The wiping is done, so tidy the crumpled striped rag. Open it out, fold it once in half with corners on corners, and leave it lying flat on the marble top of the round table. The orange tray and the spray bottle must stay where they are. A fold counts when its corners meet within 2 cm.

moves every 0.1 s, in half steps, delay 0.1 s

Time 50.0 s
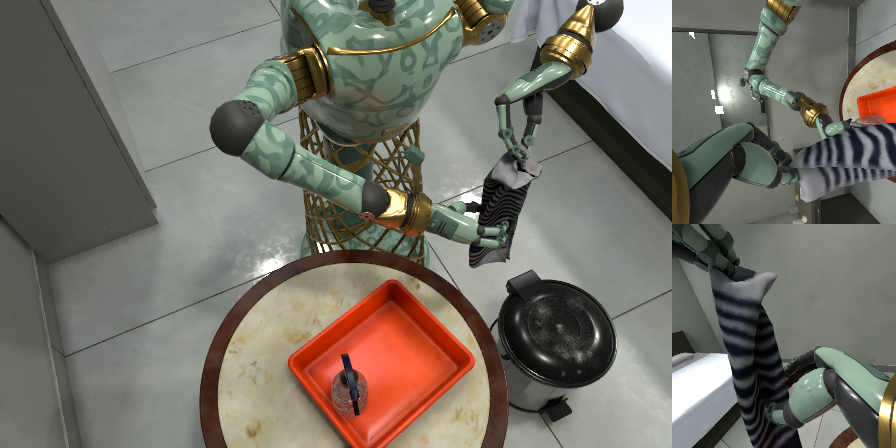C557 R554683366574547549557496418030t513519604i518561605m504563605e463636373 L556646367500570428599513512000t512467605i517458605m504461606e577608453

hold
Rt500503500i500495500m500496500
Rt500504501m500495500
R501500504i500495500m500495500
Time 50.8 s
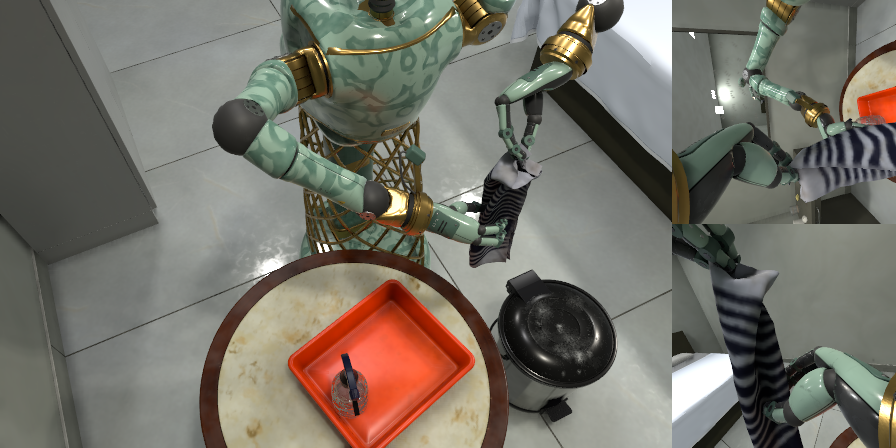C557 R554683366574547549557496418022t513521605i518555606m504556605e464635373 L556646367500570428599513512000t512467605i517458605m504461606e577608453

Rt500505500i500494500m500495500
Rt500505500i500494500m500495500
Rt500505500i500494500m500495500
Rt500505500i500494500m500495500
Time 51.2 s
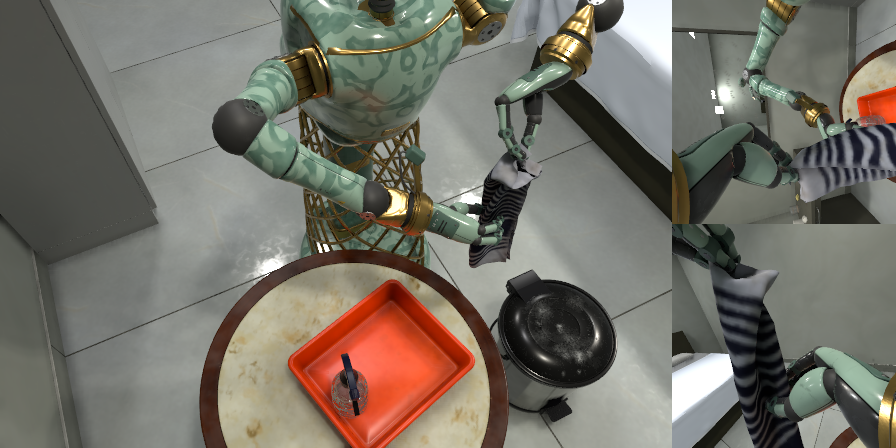C557 R554683366574547549557496418010t513527605i518548606m504550605e464635373 L556646367500570428599513512000t512467605i517458605m504461606e577608453

Rt499505500i500493499m500495500
Rt499505500i500493499m500495500
Rt500505500i500494498m500495500
Rt500506500m500494500
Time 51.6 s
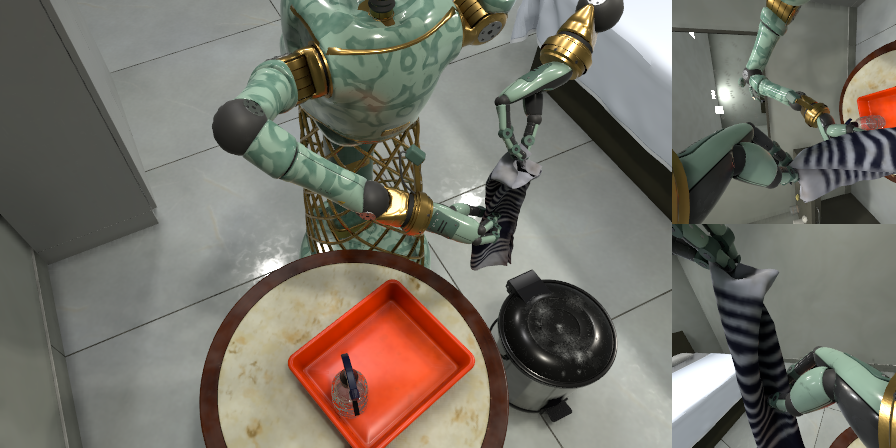C557 R554683366574547549557496418000t513531605i518542606m504545606e464635373 L556646367500570428599513512000t512467605i517458605m504461606e577608453

Rm500494500
Rt501509497i499495498m500497498
Rt502518494i498491496m500495497
Rt503526489i498486493m501492495
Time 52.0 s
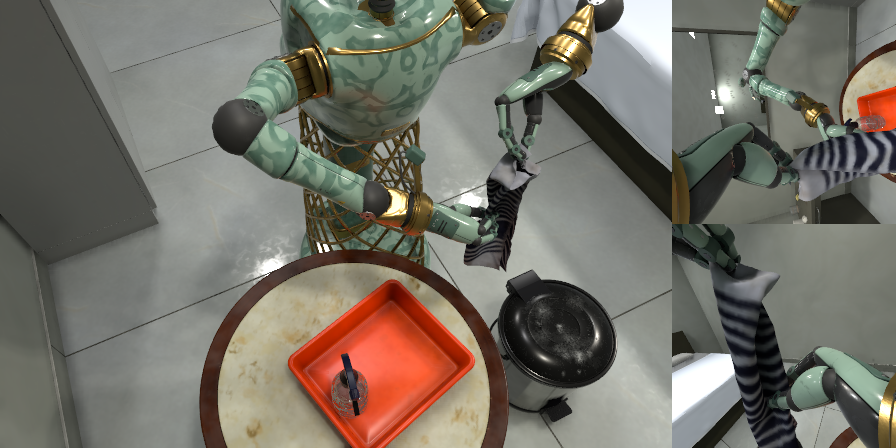C557 R554683366574547549557496418000t512530606i518540605m503541606e464635373 L556646367500570428599513512000t512467605i517458605m504461606e577608453

Rt504528489i498485493
hold
R499506502t504527489
R499510502
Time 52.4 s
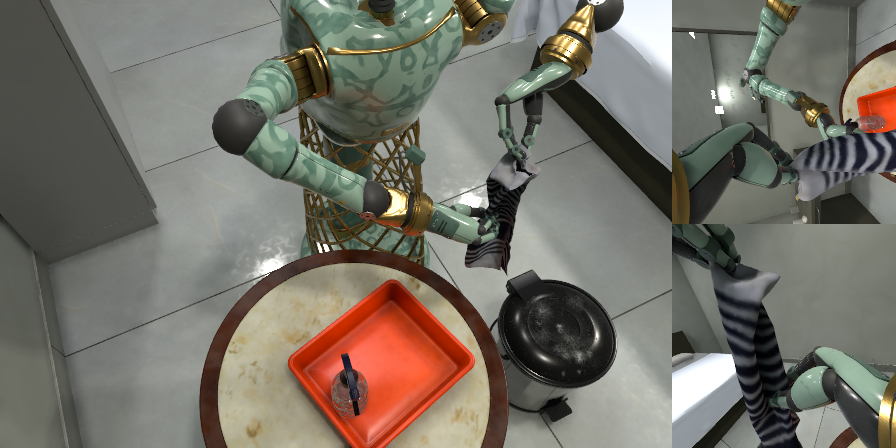C557 R554684366574547549557496418000t512532606i518540605m505541606e464635373 L556646367500570428599513512000t512467605i517458605m504461606e577608453

R499510502
R499510502
R497510503
R497510503
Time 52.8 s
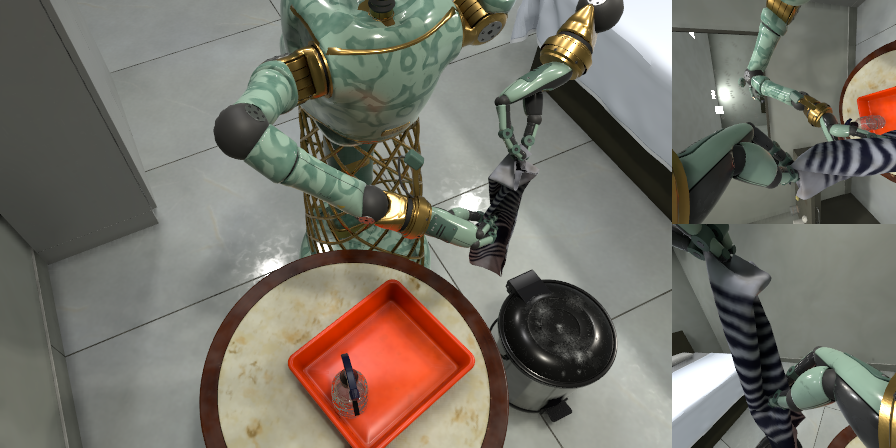C557 R553686366574547549557496418000t512532606i518540605m505541606e464637372 L556646367500570428599513512000t512467605i517458605m504461606e577608453

hold
R501502504
hold
hold
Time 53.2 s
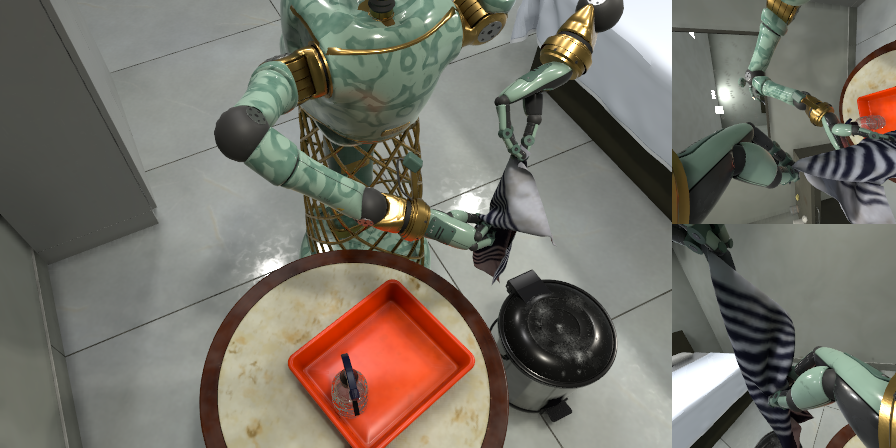C557 R553687366574546549557496418000t512532606i518540605m505541606e464637372 L556646367500570428599513512000t512467605i517458605m504461606e577608453

hold
hold
hold
hold
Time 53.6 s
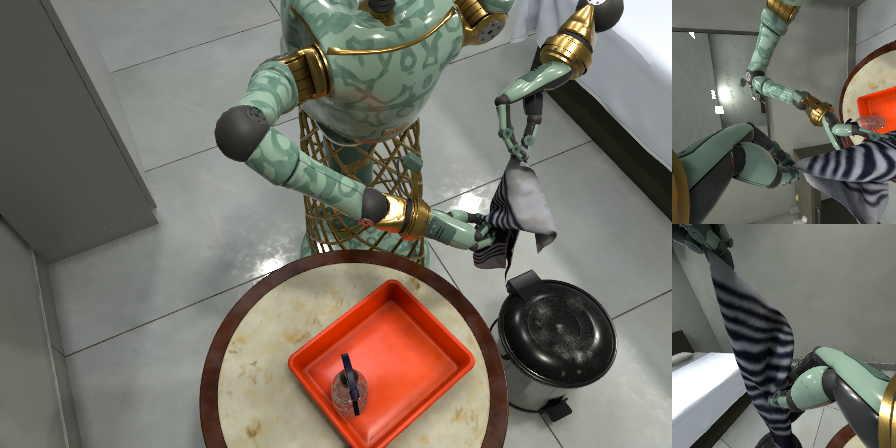C557 R553687366574547549557496418000t512532606i518540605m505541606e464637372 L556646367500570428599513512000t512467605i517458605m504461606e577608453

hold
hold
hold
hold
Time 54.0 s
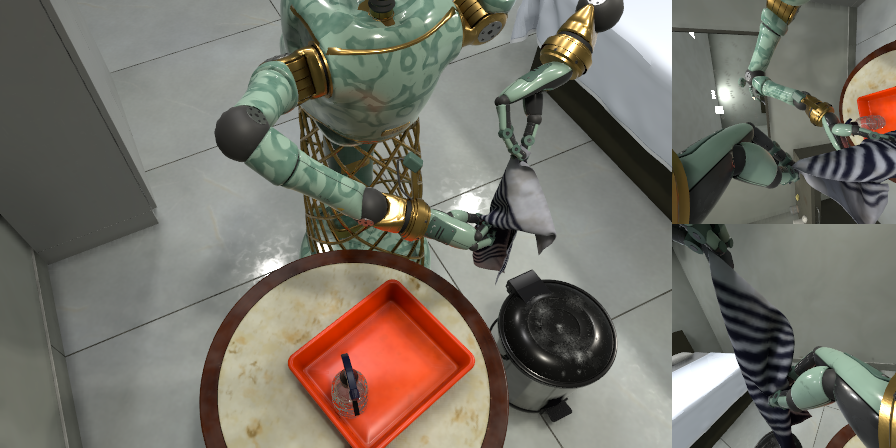C557 R553687366574547549557496418000t512532606i518540605m505541606e464637372 L556646367500570428599513512000t512467605i517458605m504461606e577608453

hold
hold
hold
hold
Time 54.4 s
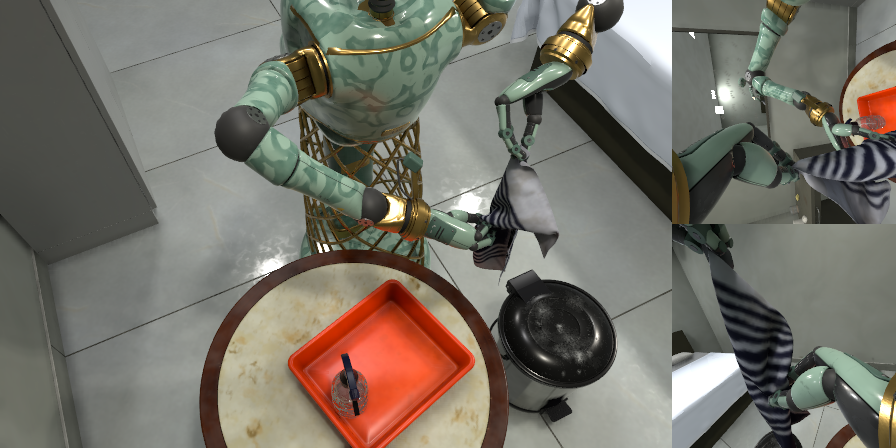C557 R553687366574547549557496418000t512532606i518540605m505541606e464637372 L556646367500570428599513512000t512467605i517458605m504461606e577608453

hold
hold
hold
hold
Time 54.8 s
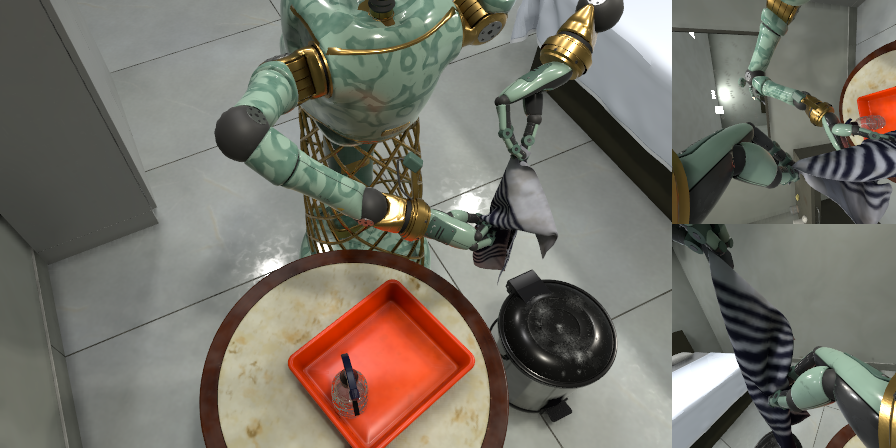C557 R553687366574547549557496418000t512532606i518540605m505541606e464637372 L556646367500570428599513512000t512467605i517458605m504461606e577608453

hold
hold
hold
hold
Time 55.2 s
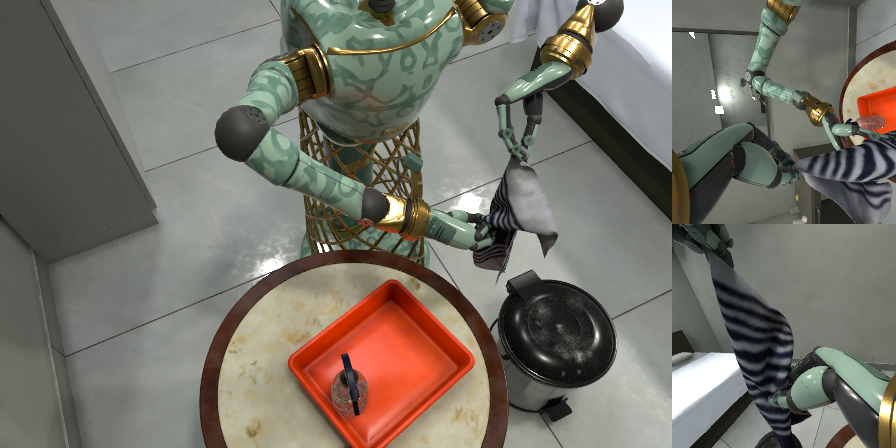C557 R553687366574547549557496418000t512532606i518540605m505541606e464637372 L556646367500570428599513512000t512467605i517458605m504461606e577608453

hold
hold
hold
hold
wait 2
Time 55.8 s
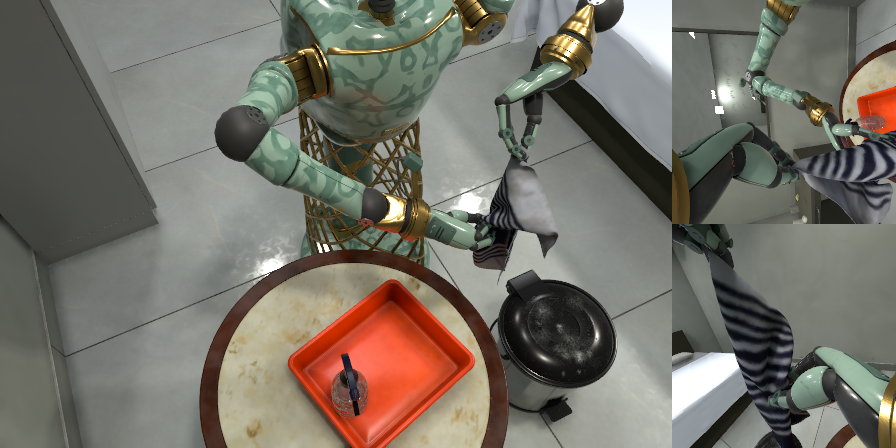C557 R553687366574547549557496418000t512532606i518540605m505541606e464637372 L556646367500570428599513512000t512467605i517458605m504461606e577608453

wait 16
Rt503525489i498487493
Rt502514494i499497498m498500498
Rt501497498i500511501m499512499
Rt501486499i500518501m499517500
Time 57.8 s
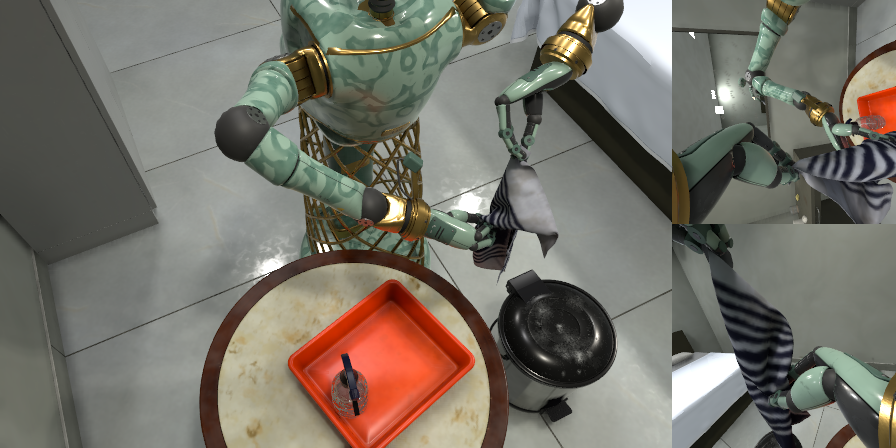C557 R553687366574547549557496418000t511533605i518542605m504544605e464637372 L556646367500570428599513512000t513467605i517458605m504461606e577608453

Rt501484500i500518501m500515500
Ri500514500m500511500
Rt500495500i500506500m500505500
hold
